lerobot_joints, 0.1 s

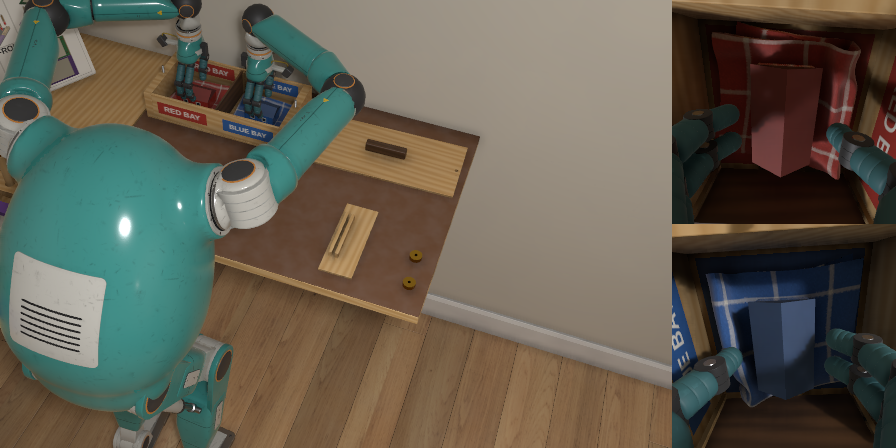R joints 113 44 -71 83 91 -93 -117, 566 -62 67, 0 0 -100, -100 0 0, 62, tips 0 -40 145, 12 39 146, -12 39 147. L joints 116 54 -79 88 -84 87 61, 563 114 68, 0 0 -100, 100 1 0, 65, tips 0 41 146, 12 -41 147, -12 -40 147. Torso joints 360. Base. Camera -808 -679 1349, 63 19 -75, 33 -94 4
{"right_j1.pos": 113.2, "right_j2.pos": 44.4, "right_j3.pos": -71.2, "right_j4.pos": 82.9, "right_j5.pos": 90.7, "right_j6.pos": -92.8, "right_j7.pos": -116.5, "right_grip.pos": 49, "right_thumb_x.pos": 0.0, "right_thumb_y.pos": -40.4, "right_thumb_z.pos": 145.2, "right_index_x.pos": 11.5, "right_index_y.pos": 39.0, "right_index_z.pos": 146.4, "right_middle_x.pos": -11.5, "right_middle_y.pos": 39.0, "right_middle_z.pos": 146.7, "left_j1.pos": 116.1, "left_j2.pos": 53.8, "left_j3.pos": -78.6, "left_j4.pos": 88.5, "left_j5.pos": -83.7, "left_j6.pos": 87.1, "left_j7.pos": 60.6, "left_grip.pos": 52, "left_thumb_x.pos": 0.0, "left_thumb_y.pos": 41.5, "left_thumb_z.pos": 145.8, "left_index_x.pos": 11.5, "left_index_y.pos": -41.2, "left_index_z.pos": 147.0, "left_middle_x.pos": -11.5, "left_middle_y.pos": -40.4, "left_middle_z.pos": 146.9, "t1.pos": 360.1, "forward.pos": 0.0, "left.pos": 0.0, "turn_left.pos": 0.0}

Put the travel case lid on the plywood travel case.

{"right_j1.pos": 116.1, "right_j2.pos": 44.7, "right_j3.pos": -69.3, "right_j4.pos": 81.9, "right_j5.pos": 92.8, "right_j6.pos": -96.4, "right_j7.pos": -116.9, "right_grip.pos": 50, "right_thumb_x.pos": 0.0, "right_thumb_y.pos": -41.1, "right_thumb_z.pos": 145.1, "right_index_x.pos": 11.5, "right_index_y.pos": 39.0, "right_index_z.pos": 146.3, "right_middle_x.pos": -11.5, "right_middle_y.pos": 39.0, "right_middle_z.pos": 146.6, "left_j1.pos": 119.1, "left_j2.pos": 54.3, "left_j3.pos": -77.1, "left_j4.pos": 87.4, "left_j5.pos": -81.3, "left_j6.pos": 90.7, "left_j7.pos": 60.0, "left_grip.pos": 52, "left_thumb_x.pos": 0.0, "left_thumb_y.pos": 41.8, "left_thumb_z.pos": 145.8, "left_index_x.pos": 11.5, "left_index_y.pos": -41.6, "left_index_z.pos": 147.0, "left_middle_x.pos": -11.5, "left_middle_y.pos": -41.6, "left_middle_z.pos": 147.0, "t1.pos": 360.2, "forward.pos": -0.1, "left.pos": -0.2, "turn_left.pos": 0.0}
